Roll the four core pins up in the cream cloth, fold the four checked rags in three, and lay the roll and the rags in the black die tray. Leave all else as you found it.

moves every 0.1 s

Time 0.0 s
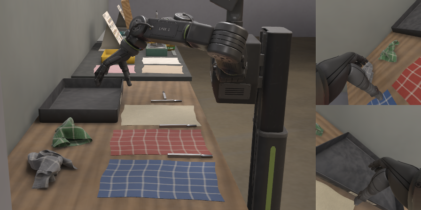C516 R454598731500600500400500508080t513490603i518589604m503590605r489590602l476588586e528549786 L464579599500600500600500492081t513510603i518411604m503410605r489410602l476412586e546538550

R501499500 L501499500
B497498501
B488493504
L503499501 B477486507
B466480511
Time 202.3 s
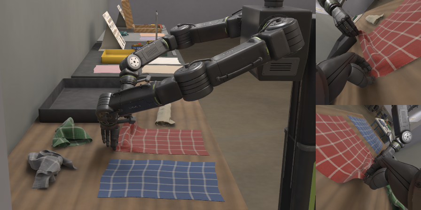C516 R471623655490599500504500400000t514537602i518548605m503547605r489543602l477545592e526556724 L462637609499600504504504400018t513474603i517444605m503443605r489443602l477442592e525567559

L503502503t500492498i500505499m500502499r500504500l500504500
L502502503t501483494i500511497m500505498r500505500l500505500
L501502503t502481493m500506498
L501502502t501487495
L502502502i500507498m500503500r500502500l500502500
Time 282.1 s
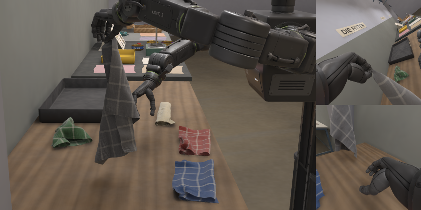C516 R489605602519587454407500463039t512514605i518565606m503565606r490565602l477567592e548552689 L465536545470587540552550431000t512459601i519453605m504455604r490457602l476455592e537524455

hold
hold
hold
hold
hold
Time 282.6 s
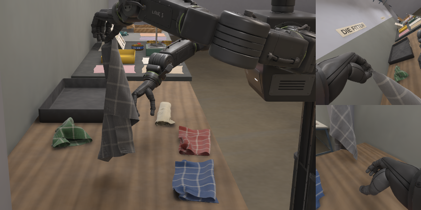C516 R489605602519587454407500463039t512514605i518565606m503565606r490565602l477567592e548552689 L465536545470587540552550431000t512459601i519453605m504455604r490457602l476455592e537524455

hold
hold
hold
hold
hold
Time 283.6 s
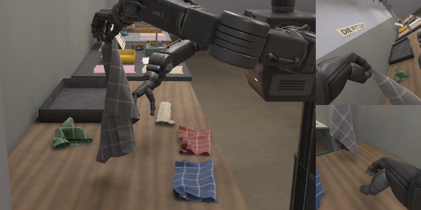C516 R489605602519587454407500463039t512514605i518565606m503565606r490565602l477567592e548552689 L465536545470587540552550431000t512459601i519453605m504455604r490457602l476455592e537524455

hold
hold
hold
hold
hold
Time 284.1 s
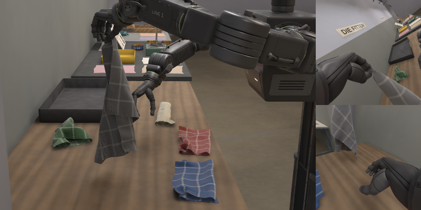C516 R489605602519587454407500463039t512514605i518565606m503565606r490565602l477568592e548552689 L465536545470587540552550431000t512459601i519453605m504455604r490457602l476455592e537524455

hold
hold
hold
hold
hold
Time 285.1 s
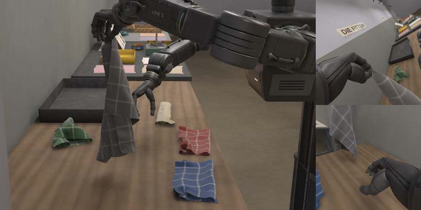C516 R489605602519587454407500463039t512514605i518565606m503565606r490565602l477568592e548552689 L465536545470587540552550431000t512459601i519453605m504455604r490457602l476455592e537524455

hold
hold
hold
hold
R496497499499499499500 L503499501500503500500
R491494498497498498500 L504499502500505500500
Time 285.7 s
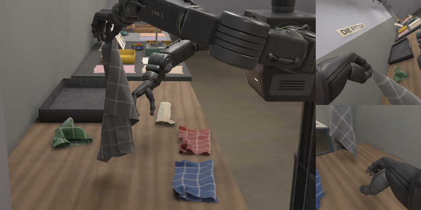C516 R488604602520586453407501462039t512514605i518565606m503565606r490565602l477567592e548552689 L466536545471587541551550430000t512459601i519453605m504455604r490457602l476455592e537524455

R487491496495496498500 L505499503500508500500
R484489495494495497500m500499500l500499500 L505500503500510500500
R481487494493495497500 L506499503500512500500
R480486492492495496500t500501500i500499500r500499500 L507499503500513500500
R479485491492494496500 L508499504501514500500
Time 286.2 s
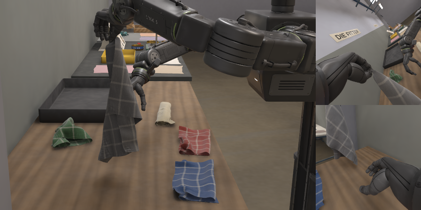C516 R481600600526581448410501456038t512514605i518565606m503564606r490565602l477567592e543553686 L467536547477587544541550424000t512459601i519453605m504455604r490457602l476455592e535527456

R479484489491494496500m500499500l500499500 L508500504501514500500
R478483487491493496500 L508500505500515500500
R478482486491493496500t500501500i500499500r500499500 L508499505500515500500
R478482485491493495500 L509499505500516501500
R478481484490493495500 L509499505500516500500
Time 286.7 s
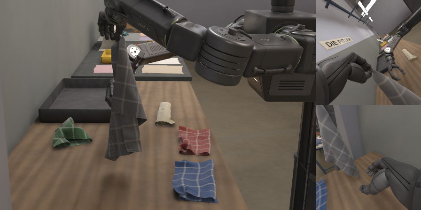C516 R471592594538571441416501446036t512515605i518563606m503564606r490564602l477566592e534556679 L471536549487586549522550416000t512459601i519453605m504455604r490457602l476455592e531532459

R479481482491493495500 L509499505500516500500e487505512
R480480481492493495500t500499500i500501500m500501500r500501500l500501500 L508499506500516500500e487503513
R482481480493493495500 L508499506500516500500
R483481479493493495500 L508500505500515500500
R484481478493494495500r500501500 L508499505500514500500
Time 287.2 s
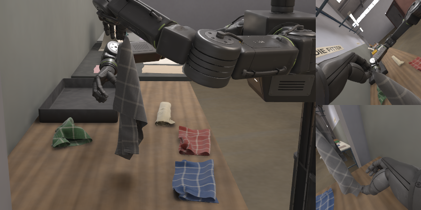C516 R463584586550560438422501438037t512514605i518564606m503564606r490565602l477567592e523559668 L474536552499586550502550414000t512459601i519453605m504455604r490457602l476455592e526534464

R485482477494494496500t500499500i500501500m500501500 L508499505500514500500
R487483478494494496500e479496470 L507499505500513500500
R489484478495495496500r500501500l500501500 L507500504500512500500
R491486481496496496500 L506500503500510500500
R493488483496496497500 L506499503500509500500
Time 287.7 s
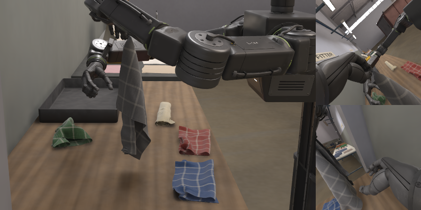C516 R457578577559552438427501432039t512514605i518565606m503565606r489566602l477568592e515558656 L477536553507586550487550415000t512459601i519453605m504455604r490457602l476455592e522535468

R496492489
L503499502
hold
hold
hold
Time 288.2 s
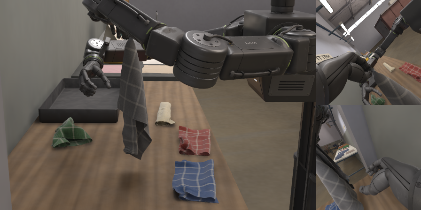C516 R456576575560550438428500430039t512514605i518565606m503565606r489566602l477568592e513558652 L477536554509586549484550415000t512459601i519453605m504455604r490457602l476455592e521536470

hold
R501499500
hold
hold
hold
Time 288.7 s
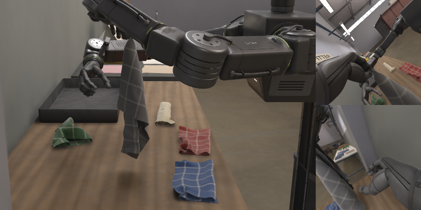C516 R456576575560550438428500430039t512514605i518565606m503565606r489566602l477568592e513558652 L477536554509586549484550415000t512459601i519453605m504455604r490457602l476455592e521536470

hold
hold
R502499501
hold
hold
hold
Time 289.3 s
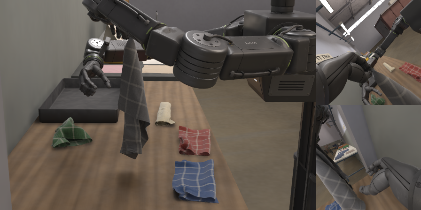C516 R456576575560550438428500430039t512514605i518565606m503565606r489566602l477568592e513558653 L477536554509586549484550415000t512459601i519453605m504455604r490457602l476455592e521536470

hold
hold
hold
hold
hold
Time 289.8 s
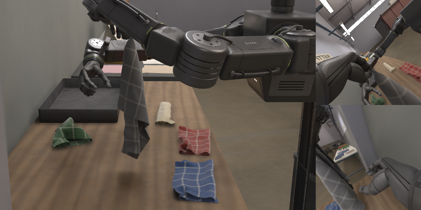C516 R456576575560550438428500430039t512514605i518565606m503565606r489566602l477568592e513558653 L477536554509586549484550415000t512459601i519453605m504455604r490457602l476455592e521536470

hold
hold
hold
hold
hold
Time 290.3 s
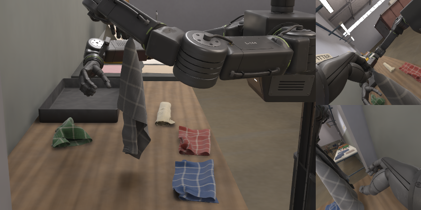C516 R456576575560550438428500430039t512514605i518565606m503565606r489566602l477568592e513558653 L477536554509586549484550415000t512459601i519453605m504455604r490457602l476455592e521536470

hold
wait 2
R502500495499500499500t500501500i500499500m500499500r500499500l500499500
R502500489498501498500r500497500
R504501483497501497500t501507499i500496499m500498499l500498500
R505501480496502496500t500503500i500497500m500497500l500499500
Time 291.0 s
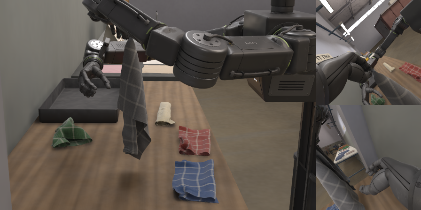C516 R456576573561548437428500431037t512514605i518564606m503565606r489564602l477567592e512559651 L477536554509586549484550415000t512459601i519453605m504455604r490457602l476455592e521536470

R508501478495502496500t500504500i500497500m500498500r500498500l500497500
R509502478495502495500t501508498i500495499m500497499r500496500l500495500
R511502479495502495500t500502500i500498500m500497500l500497500
R512503480495502495500t500504499i500497499r500496500l500496500
R514504481495502496500t499498501i500500501r500498500l500499500
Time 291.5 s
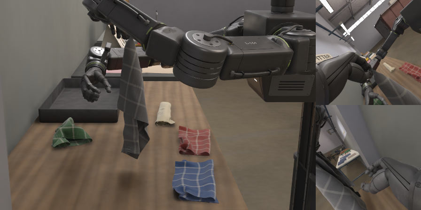C516 R459577564562540432426500433025t513522604i518559605m503560605r490560602l477562592e513563649 L477536554509586549484550415000t512459601i519453605m504455604r490457602l476455592e521536470

R515504483496502496500t500500501i500499500r500498500l500497500
R516505485t501506499i500496500m500498500
R517505488t500501500i500499500m500499500r500499500l500498500e503505502
R517506491t500506498i500496499m500497499r500499500e503504503
R515505493499500500500t499498501i500500501m500498500e503502504
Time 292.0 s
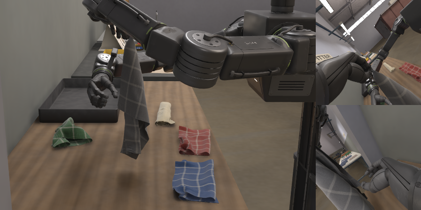C516 R466579556562534429425501434020t513525604i518556605m503558605r490557602l477559592e514566650 L477536554509586549484550415000t512459601i519453605m504455604r490457602l476455592e521536470

R510503496t500504500i500497500m500498500e502502502
Rt501510497i500494498m500497499
R503500500t500498500i500501500m500499500
hold
Rm500501501
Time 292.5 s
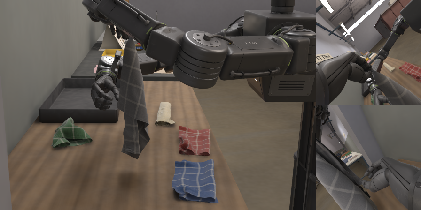C516 R468580555562534429425500434013t513529603i518553605m503555605r490557602l477559592e515567651 L477536554509586549484550415000t512459601i519453605m504455604r490457602l476455592e521536470

Rt500496501
hold
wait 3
R502499499
R504500497
R506502494501500501500
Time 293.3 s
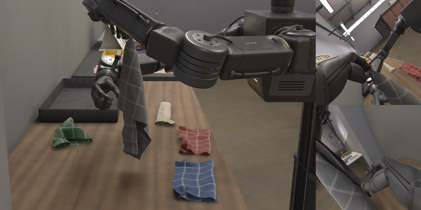C516 R468580555562534429425500434021t513522604i518556606m503556605r490557602l477559592e515567651 L477536554509586549484550415000t512459601i519453605m504455604r490457602l476455592e521536470

R508503492
R509503491
R510503491
R509503492i500499500r500498500l500498500
R507503494t500506499i500496499m500498499r500493500l500493500
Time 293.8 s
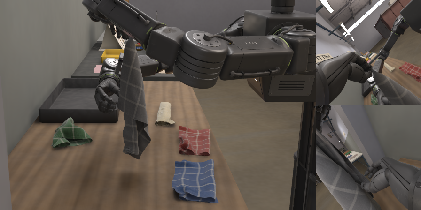C516 R472582551562535429425500434021t513523604i518556606m503556605r490556602l477558592e515567650 L477536554509586549484550415000t512459601i519453605m504455604r490457602l476455592e521536470

R505502496t500502500i500498500m500498500r500499500l500498500
Rt500507498i500496499m500498499r500495500l500495500
Rt500499500i500501500m500500501r500503500l500502500
Rr500502500
Rt500498501i500500501m500499500r500499500l500499500
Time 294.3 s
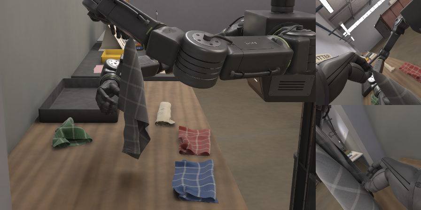C516 R472582550562535430425500434016t513526604i518554605m503555606r490554602l477556592e515568650 L477536554509586549484550415000t512459601i519453605m504455604r490457602l476455592e521536470

Rt500503499i500497499r500495500l500495500
Rt500500501i500499500m500497499r500498500l500498500
Rt500502500i500498500m500499500r500497500l500497500
Rt501509498i500495499m500497499r500497500l500497500
Rt500501500i500501500m501500500r500499500l500500499
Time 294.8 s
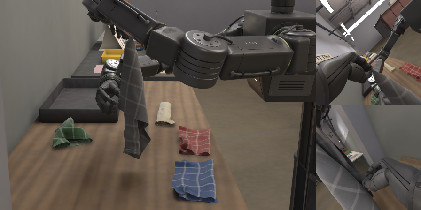C516 R472582550562535430425500434007t513531603i518549605m503552605r489549602l477550592e515568650 L477536554509586549484550415000t512459601i519453605m504455604r490457602l476455592e521536470

Rt501507498i500497499m500498499r500497500l500498500
Rt499496502i500502501m500500501r500503500l500503500
Rt500502500i500499500m500500501r500498500l500498500
Rt499497502i500500501m500500501r500497500l500497500
Rt500504500i500496500m500495500r500495500l500494500
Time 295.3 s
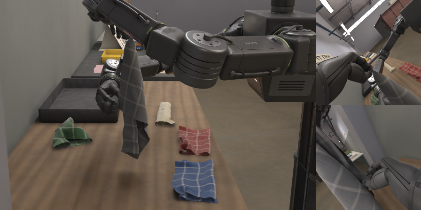C516 R472582550562535430425500434007t513530604i518550605m503551605r489547602l477549592e515568650 L477536554509586549484550415000t512459601i519453605m504455604r490457602l476455592e521536470

Rr500495500l500495500
Rt500505500i500495500m500495500r500495500l500494500
Rt500504500i500495500m500495500l500495500
Rt500504500i500495500m500495500r500495500l500495500
Rt500506500i500494499m500494500
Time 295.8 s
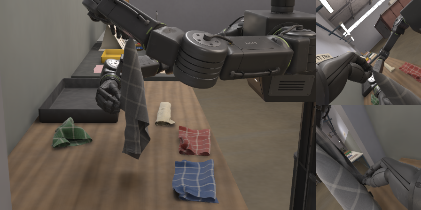C516 R472582550562535430425500434000t513533605i518545606m503544606r489541602l477542592e515568650 L477536554509586549484550415000t512459601i519453605m504455604r490457602l476455592e521536470

Rt500507499i500493498m500494500
Rt500509497m500498499
Rt502520493i498488495m501494497
Rt503528489i497484494m501492496
Rt503528489m501492496
